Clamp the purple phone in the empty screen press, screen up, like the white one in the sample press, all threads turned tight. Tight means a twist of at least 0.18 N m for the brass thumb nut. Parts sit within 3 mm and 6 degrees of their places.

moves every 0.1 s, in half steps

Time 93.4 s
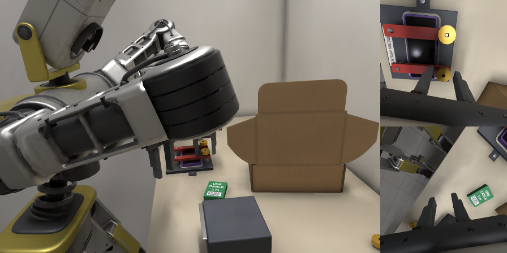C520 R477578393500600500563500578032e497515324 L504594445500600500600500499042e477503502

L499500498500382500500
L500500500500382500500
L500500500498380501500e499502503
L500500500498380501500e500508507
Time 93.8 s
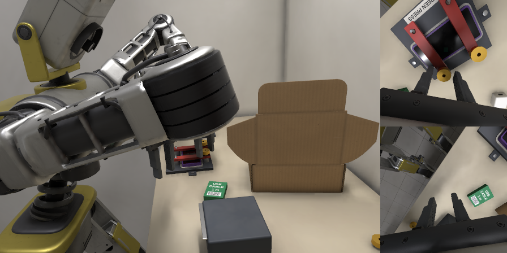C520 R477578393500600500563500578032e497515324 L504594445500600500572500570042e477501500

L500500500500380500500
L500500500500382500500e499504503
L500500500500382500500
L501500502500380500500e499498498
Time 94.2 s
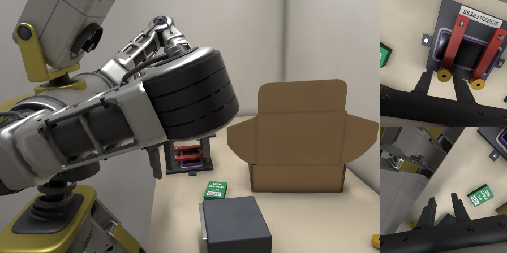C520 R477578393500600500563500578032e497515324 L504594445500600500479500598042e477501500

L500498500500380500500e500506504
L500500500500382500500
L500502500500398500477
L500500500500480500500
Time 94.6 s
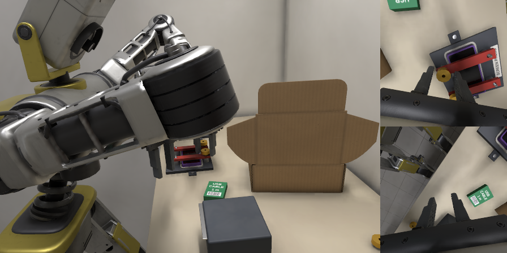C520 R477578393500600500563500578032e497515324 L504594445500600500413500549028e477500499

L500498500500570500500e499518514
L500500500500612500500
L500500500500618500500
L500500500500620500492
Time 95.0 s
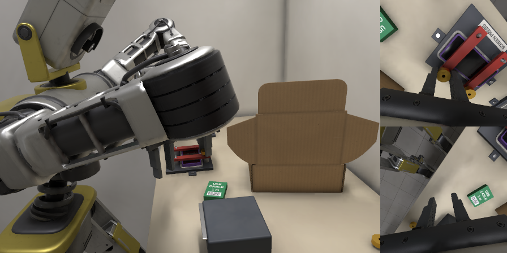C520 R477578393500600500563500578032e497515324 L504594445500600500462500593025e477503502

L502500499500620500500
L502500499500620500500e502518511
L502500499500618500500
L502500499500618500500
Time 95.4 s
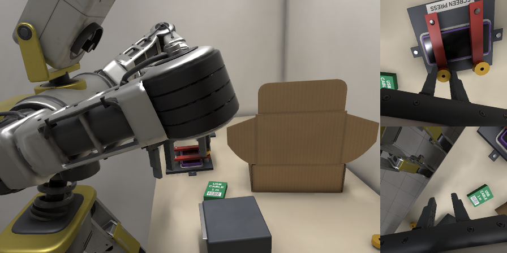C520 R477578393500600500563500578032e497515324 L504594445500600500549500587025e477506504

L501500497500620500500
L501500497500620500500e501516509
L501500497500620500500
L501500497500620500500
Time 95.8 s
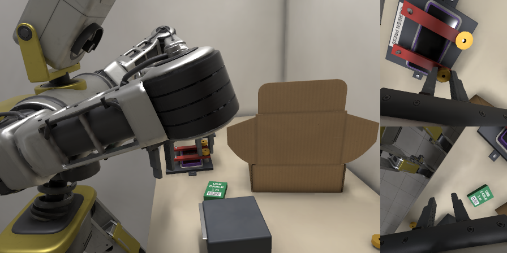C520 R477578393500600500563500578032e497515324 L504594445500600500599500516025e477509505

L499500498500620500500e500492496
L499500498500618500500
L499500498500618500500
L499500498500620500500
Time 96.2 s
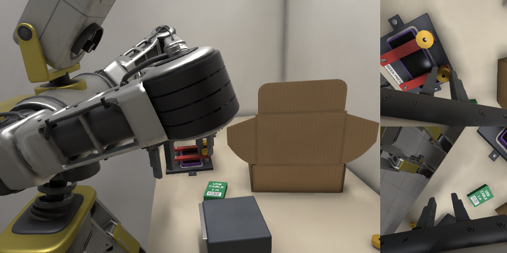C520 R477578393500600500563500578032e497515324 L504594445500600500574500433025e477509505

L499500498500620500500e502496496
L499500498500620500500
L499500498500620500500
L499500498500620500500
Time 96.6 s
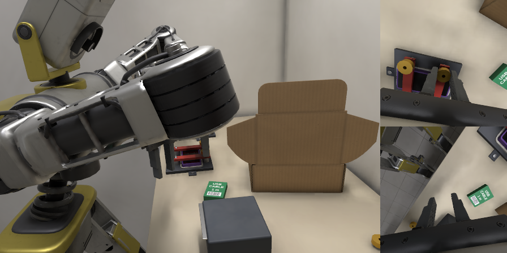C520 R477578393500600500563500578032e498515324 L504594445500600500493500400025e477509505

L499500498500620500500
L499500498500618500500
L499500498500610500500
L500500500500570500500e500510504
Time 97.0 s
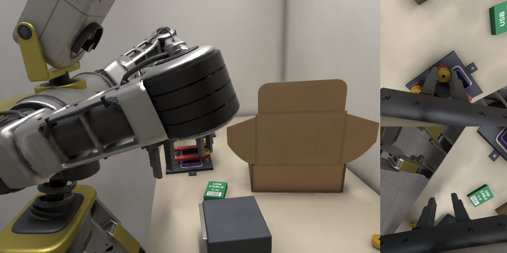C520 R477578393500600500563500578032e498515324 L504594445500600500419500441025e477510506

L500500500500526500500
hold
hold
L500500500500450500517
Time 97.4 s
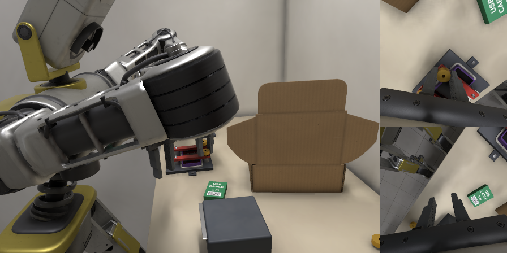C520 R477578393500600500563500578032e497515324 L504594445500600500413500451025e477511506

L500500500500400500500
L500500500500382500500e498490497
L500498500500380500500
L500500500500380500500
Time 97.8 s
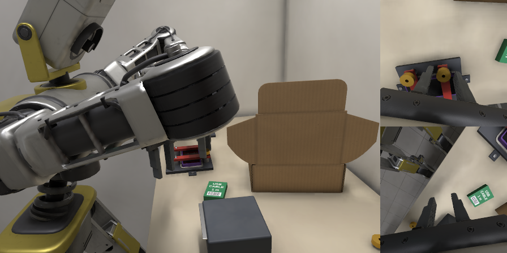C520 R477578393500600500563500578032e497515324 L504594445500600499477499403042e477509505

L499500498500380500500e502490492
L500500500501380502500
L500500500501382502500
L500500500500382500500
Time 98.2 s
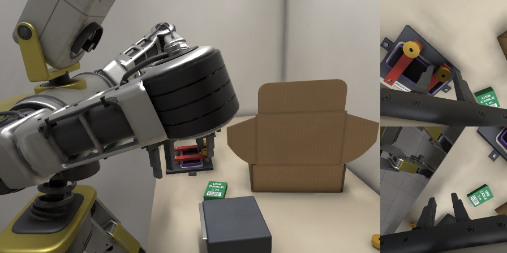C520 R477578393500600500563500578032e497515324 L504594445500600500561500421042e477506504

L500500500500380500500e499490494
L500500500500380500500
L500500500500382500500
L500500500500382500500
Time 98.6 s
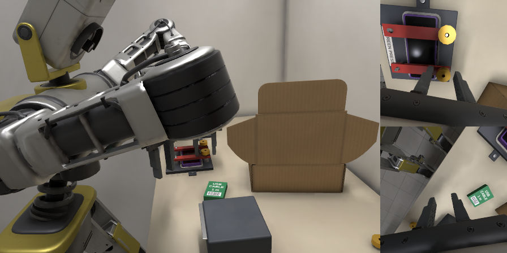C520 R477578393500600500563500578032e497515324 L504594445500600500600500499042e477503502

L500500500500380500500
L500500500500380500500e499490491
L500500500501382502500e501508506
L500500500500382500500
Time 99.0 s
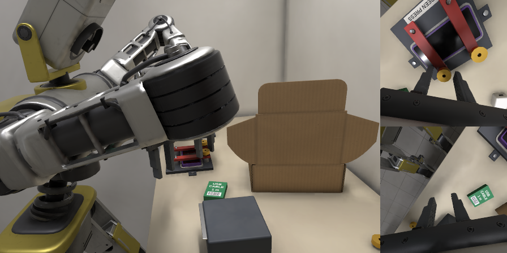C520 R477578393500600500563500578032e497515324 L504594445500600500563500577042e477501500

L500500500500380500500e499496498
L500500500500380500500e500504504
L500500500500380500500
L500500500500382500500e500498500
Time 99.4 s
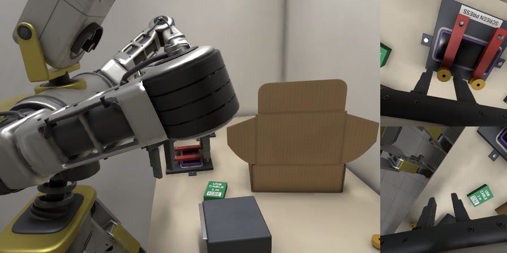C520 R477578393500600500563500578032e497515324 L504594445500600500478500598042e477501500

L500500500500382500500e499506505
L500500500500380500500
L500500500500396500477e500498500
L500500500500480500500
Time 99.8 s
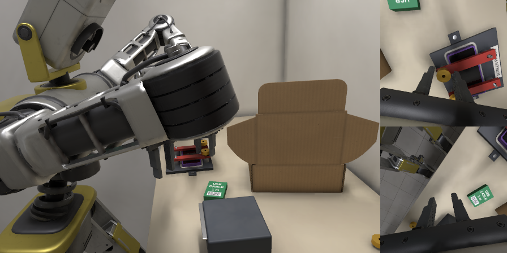C520 R477578393500600500563500578032e497515324 L504594445500600500412499548027e477501500

L500500500499570498500
L500500500499612498500e499520514
L500500500500620500500
L502500499500620500490
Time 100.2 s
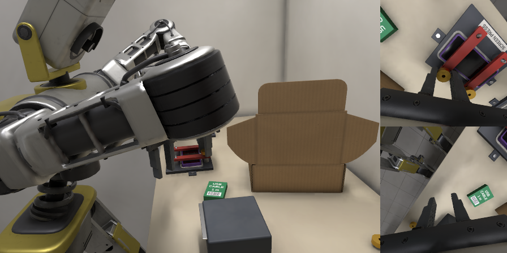C520 R477578393500600500563500578032e497515324 L503594445500600500462500593027e477504503

L502500499500618500500
L502500499500618500500e502518511
L502500499500620500500
L502500499500620500500
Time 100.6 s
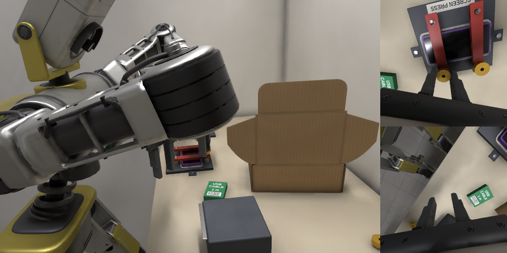C520 R477578393500600500563500578032e497515324 L503594445500600500549500587027e477507505

L501500497500618500500
L501500497500618500500e501514506
L501500497500620500500
L501500497500620500500e501494495
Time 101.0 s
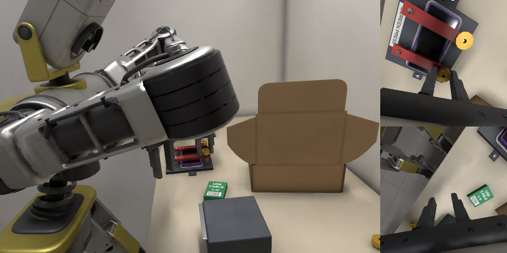C520 R477578393500600500563500578032e497515324 L504594445500600500599500516027e477510506

L501500497500620500500
L501500497500618500500
L499500498498618501500
L499500498498620501500e499496498
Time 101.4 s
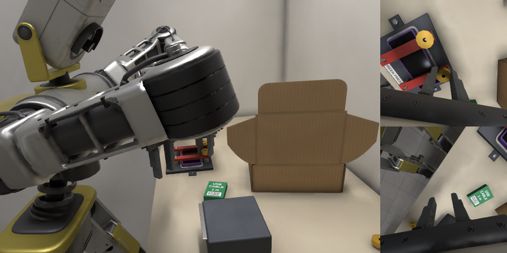C520 R477578393500600500563500578032e497515324 L504594445500600500575500433027e477509505

L499500498500620500500
L499500498500620500500
L499500498500620500500
L499500498500618500500
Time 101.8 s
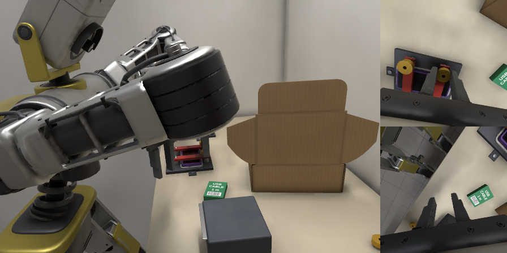C520 R477578393500600500563500578032e497515324 L504594445500600500494500400027e477509505

L499500498500618500500
L499500498500620500500e501498497
L499500498500612500500
L500500500500570500500
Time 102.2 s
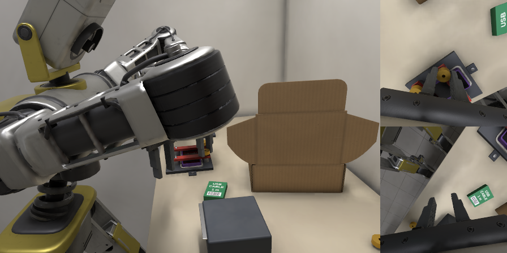C520 R477578393500600500563500578032e497515324 L504594445500600500421500439026e478509505

L500500500500488500500
hold
hold
hold
hold
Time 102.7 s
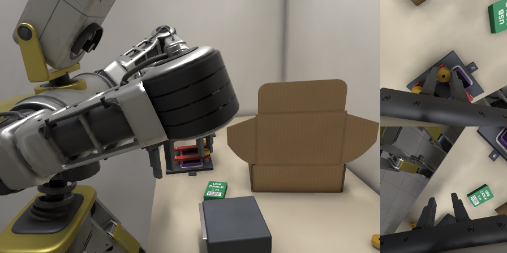C520 R477578393500600500563500578032e497515324 L504594445500600500423500436025e478509505

L500500500500498500517
hold
hold
hold
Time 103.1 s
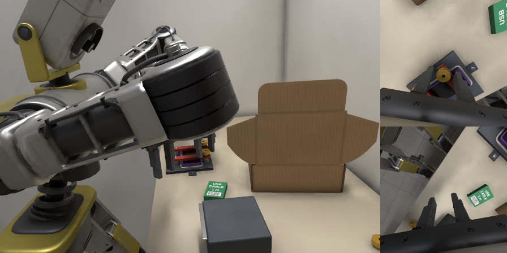C520 R477578393500600500563500578032e497515324 L504594445500600500424500435042e478509505

L500500500500496500500
L500500500500462500500
L500500500500422500500
L500500500500402500500e499494498
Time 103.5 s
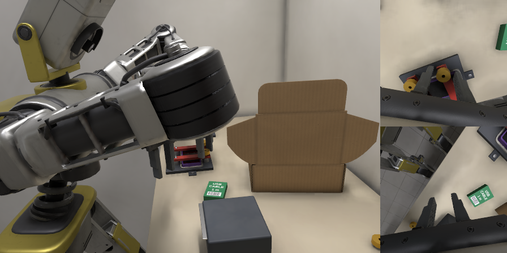C520 R477578393500600500563500578032e497515324 L504594445500600500454500411042e478508505

L500500500500400500500
L500500500500400500500
L500500500500404500474
L500500500500436500500
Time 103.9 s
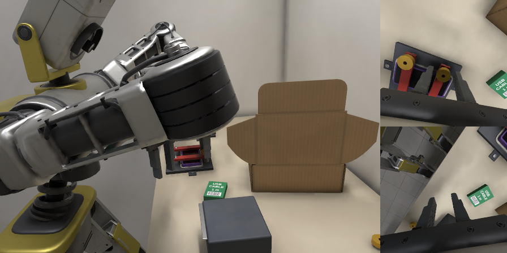C520 R477578393500600500563500578032e497515324 L504594445500600500523500403029e477506503

hold
L500500500500496500500
L500500500500504500500
L500500500500532500500
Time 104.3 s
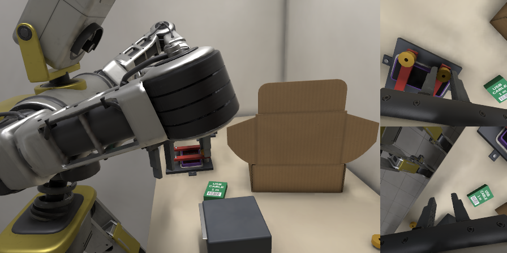C520 R477578393500600500563500578032e497515324 L504594445500600500524500403027e477505503

L500500500500568500500
L500500500500586500500e501514509
L500500500500590500500
L500500500500590500500
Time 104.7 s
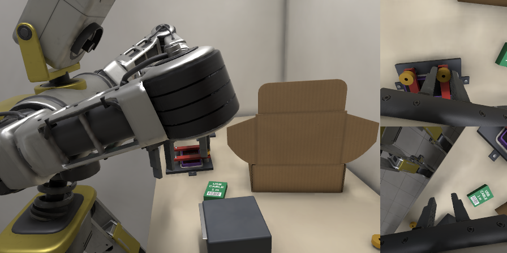C520 R477578393500600500563500578032e497515324 L504594445500600500463500407028e477508505

L500500500500592500500
L500500500500590500500
L500500500500586500500
L500500500500556500500e500510504
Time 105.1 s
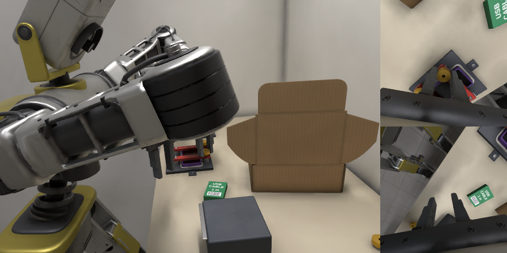C520 R477578393500600500563500578032e497515324 L504594445500600500415500447027e477509505

L500500500500522500500
L500500500500506500500
hold
R501500497500504500514 L500500500500502500516
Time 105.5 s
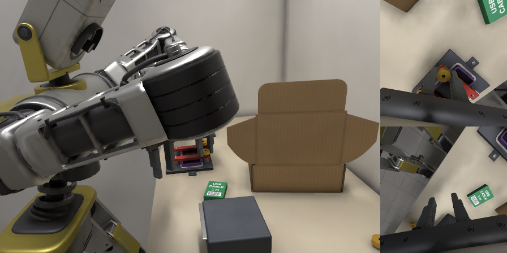C520 R477578393500600500563500578032e497515324 L504594445500600500413500450026e477510506

R503502477499528498500
R505504453495556496500 L500496500
R509506432492580495500 L500476500500498500500
R509506420491596496500 L501454506500488500500
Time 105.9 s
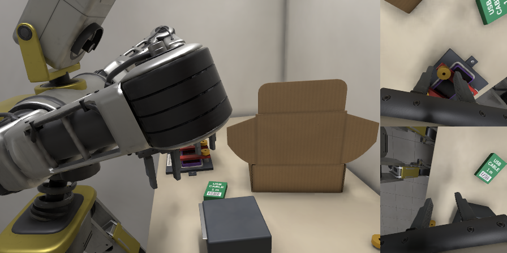C520 R479579381501600496592500540046e494513316 L504591445500600500414500449042e477509506

R507506414489602497500e459486431 L511446538500466500500
R506506415490602499500e454490430 L523448575500442500500
R505506418488602500500e453500428 L531462600500426500500
R504508416488604503500e448510428 L535476610500422500500
